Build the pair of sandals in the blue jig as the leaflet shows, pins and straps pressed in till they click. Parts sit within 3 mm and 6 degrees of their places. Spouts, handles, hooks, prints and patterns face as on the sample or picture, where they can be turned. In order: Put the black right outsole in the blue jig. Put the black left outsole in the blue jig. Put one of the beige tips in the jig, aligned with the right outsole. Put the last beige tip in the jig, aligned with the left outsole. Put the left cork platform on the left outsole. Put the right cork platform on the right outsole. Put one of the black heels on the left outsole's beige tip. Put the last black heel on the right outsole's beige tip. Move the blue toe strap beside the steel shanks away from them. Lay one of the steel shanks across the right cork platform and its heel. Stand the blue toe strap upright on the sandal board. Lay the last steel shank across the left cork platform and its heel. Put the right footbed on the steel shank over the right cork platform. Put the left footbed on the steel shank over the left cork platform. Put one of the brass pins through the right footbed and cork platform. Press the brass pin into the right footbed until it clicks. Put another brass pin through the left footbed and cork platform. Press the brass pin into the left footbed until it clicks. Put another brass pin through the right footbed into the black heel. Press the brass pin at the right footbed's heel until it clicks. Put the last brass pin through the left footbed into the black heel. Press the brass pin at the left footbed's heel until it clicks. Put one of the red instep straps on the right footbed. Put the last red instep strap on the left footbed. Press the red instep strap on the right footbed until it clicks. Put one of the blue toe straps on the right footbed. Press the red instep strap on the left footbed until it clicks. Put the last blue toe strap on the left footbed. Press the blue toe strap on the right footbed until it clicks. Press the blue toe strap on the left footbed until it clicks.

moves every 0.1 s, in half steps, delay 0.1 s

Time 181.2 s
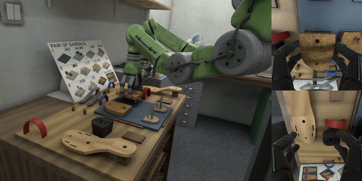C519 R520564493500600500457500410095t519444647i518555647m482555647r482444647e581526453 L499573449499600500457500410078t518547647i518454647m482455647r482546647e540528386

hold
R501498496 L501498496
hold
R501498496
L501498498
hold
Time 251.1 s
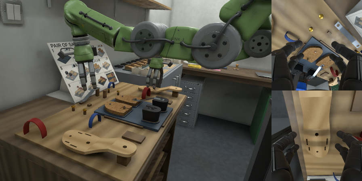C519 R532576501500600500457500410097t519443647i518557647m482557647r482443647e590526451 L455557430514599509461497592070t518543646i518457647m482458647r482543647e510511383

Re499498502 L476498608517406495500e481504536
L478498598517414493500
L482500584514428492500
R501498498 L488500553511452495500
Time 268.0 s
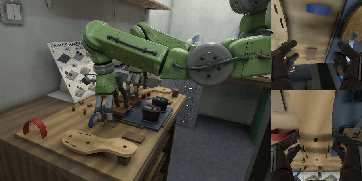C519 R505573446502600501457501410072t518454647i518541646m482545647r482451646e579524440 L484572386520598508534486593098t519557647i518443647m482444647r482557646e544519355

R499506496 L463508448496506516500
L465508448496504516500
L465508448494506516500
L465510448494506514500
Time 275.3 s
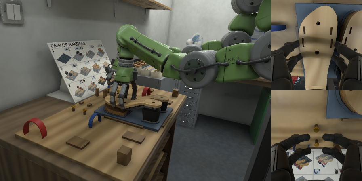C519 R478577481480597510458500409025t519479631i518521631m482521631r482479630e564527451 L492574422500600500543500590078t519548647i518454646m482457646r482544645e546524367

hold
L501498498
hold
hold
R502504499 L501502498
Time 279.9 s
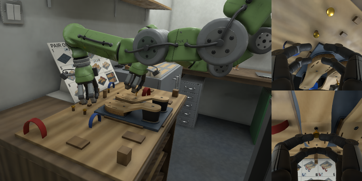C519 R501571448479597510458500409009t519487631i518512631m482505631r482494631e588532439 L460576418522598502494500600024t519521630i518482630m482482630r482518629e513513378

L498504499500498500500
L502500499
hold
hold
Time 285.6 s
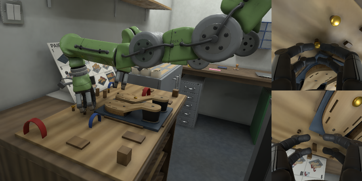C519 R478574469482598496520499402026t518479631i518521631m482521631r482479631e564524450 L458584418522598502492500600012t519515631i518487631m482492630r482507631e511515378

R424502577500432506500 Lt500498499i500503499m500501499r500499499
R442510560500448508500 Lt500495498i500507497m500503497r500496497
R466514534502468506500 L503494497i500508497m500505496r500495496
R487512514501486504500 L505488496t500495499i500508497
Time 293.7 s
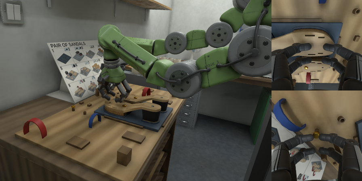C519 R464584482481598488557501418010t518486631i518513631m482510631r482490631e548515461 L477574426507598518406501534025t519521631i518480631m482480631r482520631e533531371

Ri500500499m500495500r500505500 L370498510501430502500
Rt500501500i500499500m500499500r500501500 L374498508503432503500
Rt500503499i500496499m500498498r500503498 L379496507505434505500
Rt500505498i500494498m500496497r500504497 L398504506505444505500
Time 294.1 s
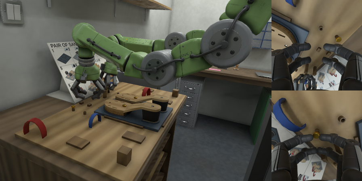C519 R464584482482598488557501418011t518486631i518513630m482507631r482493631e548515461 L449574428498598520401501486026t519521631i518479631m482479631r482521631e517525376

R504496499r500504497 L426514504505460503500
R503484497t500505498i500493497m500495497r500505497 L459518501503476503500
R505464496i500492496m500495497r500505497 L485512500
R518444489500506500500 L500504500501496502500
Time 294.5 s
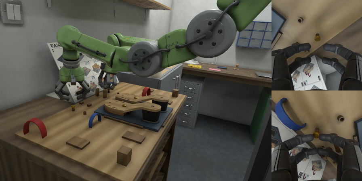C519 R464581482482598488557501418009t518487631i518512631m482506629r482494630e548515461 L438577429492597521406500466026t519521631i518479631m482479631r482521631e511521378

R535432476500516500500 L504500499
R558430455499526498500
R584428435499538496500
R601438422499546496500
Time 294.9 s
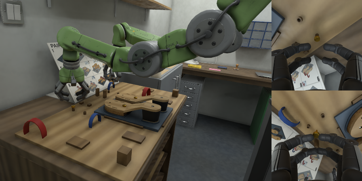C519 R476566474480598492541501409009t518487631i518512631m482506629r482494630e561519454 L438577429492597521406500466026t519521631i518479631m482479631r482521631e511521378

R606454418501548496500
R607474416499550496500
R607492416499550496500
R608506418497550497500
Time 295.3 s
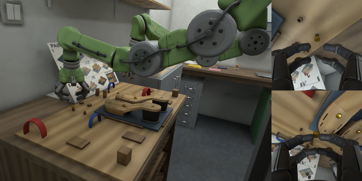C519 R495559460479598499511501401009t518487631i518512631m482506629r482494630e577524445 L438577429492597521406500466026t519521631i518479631m482479631r482521631e511521378

R608510418498550499500
R606512418498550501500
R601512422500548500500
R585512434500540500500
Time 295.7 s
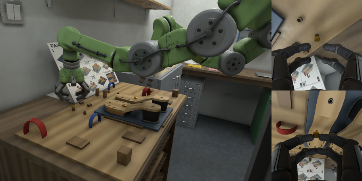C519 R520561441479597507471501404009t518487631i518512631m482506629r482494630e604530438 L438577429492597521406500466026t519521631i518479631m482479631r482521631e511521378

R560510454498528501500
R536508473498516501500
hold
R505502496
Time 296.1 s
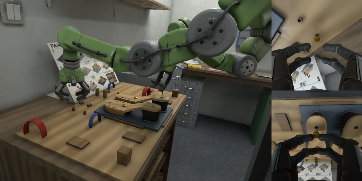C519 R528563435479597510458500409009t518487631i518512631m482506629r482494630e612532439 L438577429492597521406500466026t519521631i518479631m482479631r482521631e511521378

R501500498
hold
hold
hold
hold
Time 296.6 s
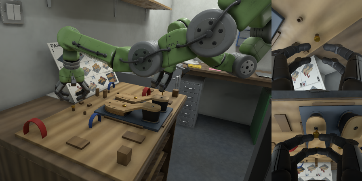C519 R528563435479597509458500409009t518487631i518512631m482506629r482494630e612532439 L438577429492597521406500466026t519521631i518479631m482479631r482521631e511521378

R502502499506500500500t501507496i500491496m500493497r500507497 L502504499
R501506498513500501500t501510494i500487493m500489494r500511494 L500510500
R501510498515500500500t500511493i500485491m500487492r500513492 L500518500
R501510498514500498500t500511493i500483490r500514491 L502524499
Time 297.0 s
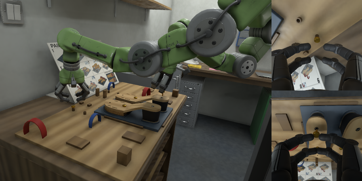C519 R528564435479596516458506409009t519487631i518512631m482506630r482495630e612532439 L438579429492597521406500466026t519521631i518479631m482479631r482521631e510521378

R501510498510500499500m500486492 L502522499
R501510498 L501514498
R502514499
R502516499 L504500499
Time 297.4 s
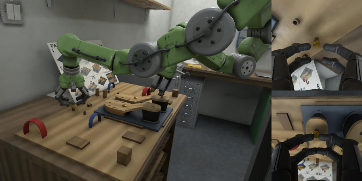C519 R528566435480596521458510410009t519487631i518512631m482506630r482494630e611532440 L438583429492597521406500466026t519521631i518479631m482479631r482521631e510522378

R504518499
R504520501
R502512499 L500498500
hold
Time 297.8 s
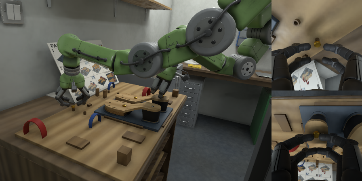C519 R528569435479596520458510410009t519487631i518512631m482506630r482494630e612533440 L438583429492597521406500466026t519521631i518479631m482479631r482521631e511522378

hold
hold
R502504501t500506497i500491496m500493496r500507496
R502500501t500500501i500499500m500499500r500501500
Rt500499500i500501500m500501500r500499500
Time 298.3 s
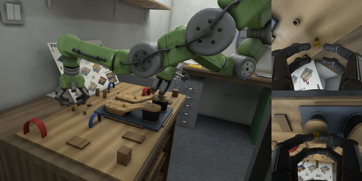C519 R528569435480596520458510410009t519487631i518512631m482506630r482494630e611533440 L438583429492597521406500466026t519521631i518479631m482479631r482521631e510522378

Rt500498500i500502500m500502500r500498500
Rt500497500i500503500m500502500r500498500
R504498499498500501500t500496500i500504501m500503500r500497500
R504494501492500500500t500495500i500506500m500509500r500490500
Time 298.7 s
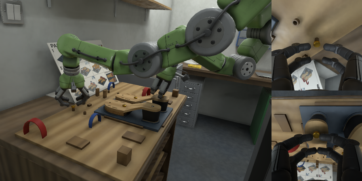C519 R528569435480596520458510410015t519484631i518515631m482508631r482492631e612533440 L438583429492597521406500466026t519521631i518479631m482479631r482521631e511522378

R503492503485500500500t500506500i500496500m500497500r500503500
R502492501484500500500t500508499i500494499
R502494501488500501500i500494499m500495500r500505500
Rt500506500i500494500m500495500r500505500
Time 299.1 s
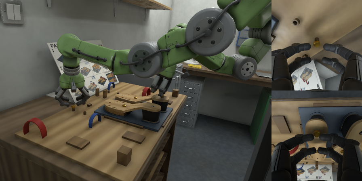C519 R528567435479597510458501409006t519489630i518512631m482507631r482493631e613534439 L438583429492597521406500466026t519521631i518479631m482479631r482521631e511522378

R502500499t500504500i500495500
Ri500495500
R502502499m500498499r500502499
R502508499t500503498i500494496m500492495r500508495
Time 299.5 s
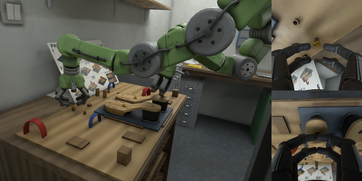C519 R528568435479597510458500409000t519493631i518507631m482506632r482493632e613534439 L438583429492597521406500466026t519521631i518479631m482479631r482521631e511522378

R502514499t500508494i500487491m500485489r500516489
R502526499t500512491i500481486m500478484r500522483
R502538499t500512492i500481487m500477483r500523483
R502540499
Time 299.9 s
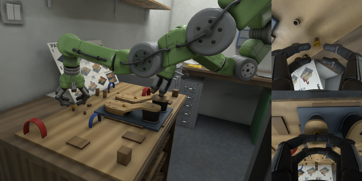C519 R528569435478597509458500409000t519494626i518506627m482505630r482495631e613535439 L438583429492597521406500466026t519521631i518479631m482479631r482521631e511522378

R504540501m500478484
R502526501t500511496i500482491
R502520501
R502508501
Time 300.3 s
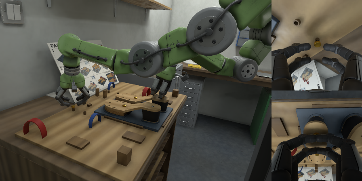C519 R528571435479597509458499409000t519495626i518505626m482505630r482495631e613535439 L438583429492597521406500466026t519521631i518479631m482479631r482521631e510521378

R502498501
R502496501
Rt500511493i500482488
hold
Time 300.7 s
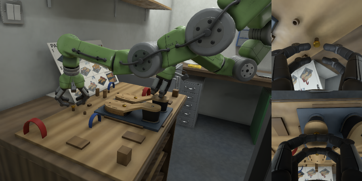C519 R528570435480598509458500409000t519495628i518505628m482505630r482495631e613535439 L438583429492597521406500466026t519521631i518479631m482479631r482521631e510522378

hold
R502498499500500500500t500510494i500484489m500481486r500520485 L502502499t500493500i500505500m500505500r500495500
R502494501t500502498i500494496m500492493r500509493 L501504498
R498484509t500493502i500505501m500505499r500495499 Li500505500m500505500r500495500
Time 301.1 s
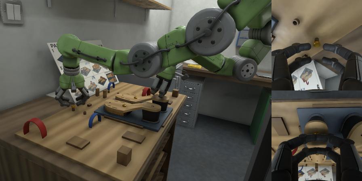C519 R528570435480597509458500409000t519495628i518505628m482505630r482495631e613535439 L438583429492597521406500466021t519518631i518481631m482481631r482519631e510522378

R495476518499500498500t500490502i500510502m500510500r500490500 L502500499t500497500i500505500m500505500r500495500
R486476547496502493500 Lt500498500i500505500m500505500r500495500
R477482579493504490500 Lt500498500i500505500m500505500r500495500
R469490604492504486500 Lt500499500i500502500m500505500r500495500
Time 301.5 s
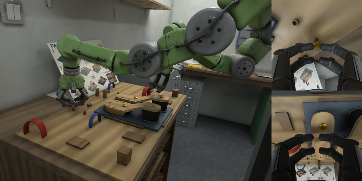C519 R525565445484599507457499410013t519485630i518514630m482514630r482486631e607532438 L438584429492597521406500466011t519514631i518487631m482488631r482512631e510522378

R465496618493504483500 Lt500502500i500500499m500505500r500495500
R463498620493504483500 Lm500505500r500495500
R467500611494504485500 Lm500505500r500495500
R476510584495502491500 Lt500497499i500503499m500501499r500498499
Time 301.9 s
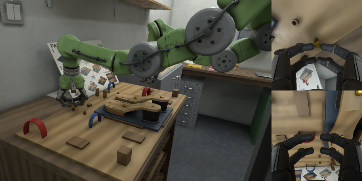C519 R519565467495600501455499411014t519485631i518515631m482515630r482485631e593528441 L438584429492597521406500466013t519515631i518487630m482492631r482508631e510522378

R485520552498500494500 Lt500495498i500506498m500504497r500496497
R494516524 L503496497
R500506506 L503490497t500495498i500507497m500505497r500495497
L505474496t500495498i500508497m500505497r500495497
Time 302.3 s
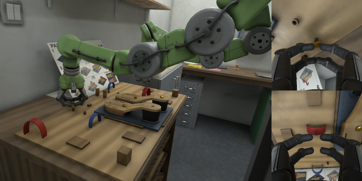C519 R515568477500600499454499411014t519485631i518515631m482515630r482485631e584525447 L438584429492597521406500466010t519514631i518488630m482494630r482506630e511522378

L508454498
L527440492500494500500t500495497
L554432487500486500500
R501498498500502500500 L588430480498476499500
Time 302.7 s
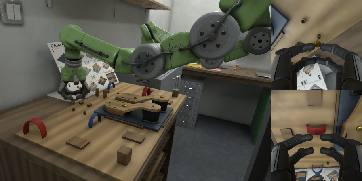C519 R515569477500600500454499411014t519485631i518515631m482515630r482485631e584526447 L443572428490597521408499461010t519514631i518488631m482494629r482506630e516524376

L613432473497468497500
L629444470497464497500
L633462469498462499500
R502500499 L633484469499462498500
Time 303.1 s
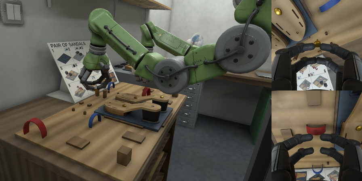C519 R515568476500600499453499411014t519485631i518515631m482515630r482485631e584526447 L465561423486597518418499442010t519514631i518488631m482494629r482506630e529530372

L630500468499462496500
L630508468499462496500
L631512470499462498500
L626514469499464498500e578512437
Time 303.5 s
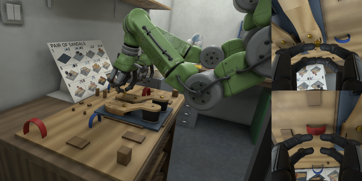C519 R515569476500600499454499411014t519485631i518515631m482515630r482485631e584526447 L496561416481597513440500420010t519514631i518488631m482494629r482506630e554538359

L619512471499468498500e565504436
L591510477500474500500e544502448
L562510485500482500500e525500464
Re500502500 L531506491e513494480
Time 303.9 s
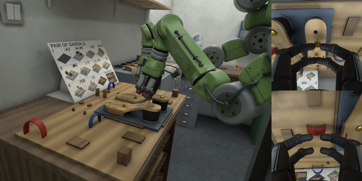C519 R516569476500600500453499411014t519485631i518515631m482515630r482485631e584526447 L515562411479597510456500410010t519513631i518488631m482494629r482506630e564539348

L512504497499496498500t500495498i500508495
L504502499
L502500499499500498500
hold
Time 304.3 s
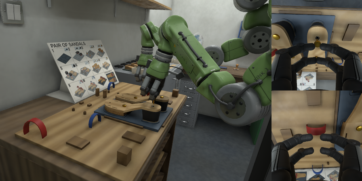C519 R515569476500600500454499411014t519485631i518515631m482515630r482485631e584526447 L516563411479597510458500409009t519514632i518488631m482494629r482506630e565538347

hold
hold
hold
Rt500498502i500502502m500502502r500498502
Rt500486511i500514511m500514511r500486511
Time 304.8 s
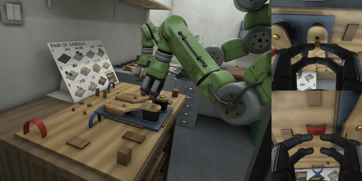C519 R515569476500600500454499411015t519484631i518515631m482515631r482485631e584526447 L516563411480597509457500409009t519514632i518489631m482494629r482506630e565538347

Rt499466517i500536518m500536518r500464518
Rt499449514i500549515m500549515r500451515
Ri500545505m500545505r500455505
Rt500473498i500529498m500529498r500471498
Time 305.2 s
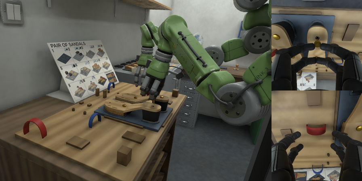C519 R515569476500600500454499411108t518437649i518561649m482561649r482439649e584526447 L516563411480597509457500410009t519514632i518489631m482494629r482506630e565538347

Rt500489497r500487497
Rt500495499i500505499m500505499
Rt500498500 Lm500504497r500496497
hold
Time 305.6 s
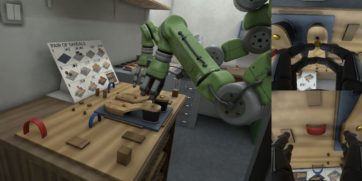C519 R515569476500600500454499411126t518426647i518574647m482574646r482426647e584526447 L516563411480597509457500410009t519514632i518489631m482494629r482506630e565538347

Rt500504500i500497500m500497500r500502500 Lt500494496i500508495m500506497r500494497
R502500499t500511500i500492500m500491500r500508500 L502502499497500505500t500491494i500513492m500510494r500490494
Rt500512500i500488500m500488500r500512500 L502506499494500508500t500489493i500515491m500512493r500488493
R502500499t500510500i500489500m500488500r500511500 L502508499492500508500t500488493i500516491m500513493r500487492
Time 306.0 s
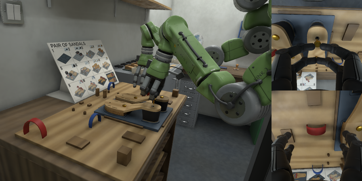C519 R515569476500600500454499411120t518433647i518569647m482568647r482431647e584526447 L516563411478597508457498410009t519514632i518489631m482494629r482506629e565538347

Rt500507500i500489500m500489500r500511500 L502508501492500508500
Rt500505500i500489500m500488500r500511500 L502508501493500506500
Rt500505500i500489500m500488500r500511500 L502510499
Rt500505500i500490500m500495500r500509500 L501514498
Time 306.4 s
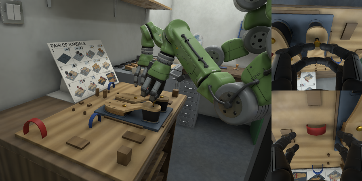C519 R516569477500600500454499411094t518443647i518553647m482552647r482447647e584526447 L516566411473596503458491410009t519513632i518488631m482495629r482506629e564539347

Rt500507500i500496500m500495500r500504500 L501518498
Rt500508500i500497500r500503500 L501518498
Rt500499500i500495500m500493500r500505500 L502518499
Rt500498500i500499500m500499500r500501500 L500512500
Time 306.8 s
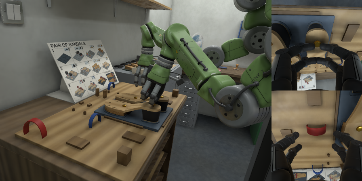C519 R516569476500600500454499411081t518451647i518548647m482547647r482452647e584526447 L516568411473596503458491410009t519513632i518488631m482495629r482506629e565540347

Rt500502500r500501500 L501510498
Rt500508500i500492500m500493500r500508500
Rt500503500i500501500m500501500r500499500
Rt500501500
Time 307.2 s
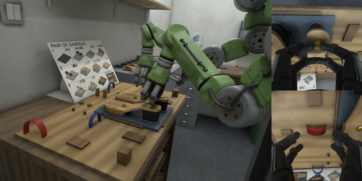C519 R516569476500600500454499411073t518454647i518543647m482543647r482457647e584526447 L516569411473596503458491410009t519513631i518488631m482495629r482506629e565540347

Rr500496500
hold
hold
R500506500 L501504498t500494497i500510495m500507496r500492496
R498514501 L501502498t500499500i500501500m500501500r500499500
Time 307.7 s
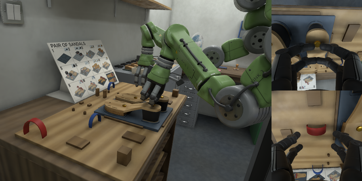C519 R516569477500600500454499411078t518453647i518547647m482547647r482454647e584526447 L516568411473596503458491410009t519513631i518488631m482495629r482506629e565540347

R500528500 Lt500501500i500499500m500499500r500501500
R502540499 L501500498t500502500i500498500m500499500r500502500
R502548499 Lt500503500i500497500m500498499r500502499
R502544499t500503500i500498500m500497500r500502500 L501498498502500499500t500504500i500497500m500498499r500502499
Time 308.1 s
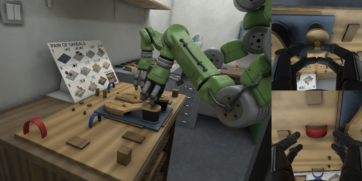C519 R515576477500600499453499411078t518453647i518547647m482547647r482454647e584530447 L516569411473596503458491410012t519515631i518487631m482493630r482508630e565540347

R502532499t500508500i500492500m500492500r500508500 L499496498507500494500t500505500i500495500m500491500r500509500
R501520498t500512500i500489500m500488500r500511500 L499494496510500491500t500494499i500504500m500502501r500498501
R501508498t500506500i500494500m500495500r500506500 L501494496509502493500t500491499
Rt500505499i500491499m500491499r500509499 L501496496507502494500m500504501r500496501
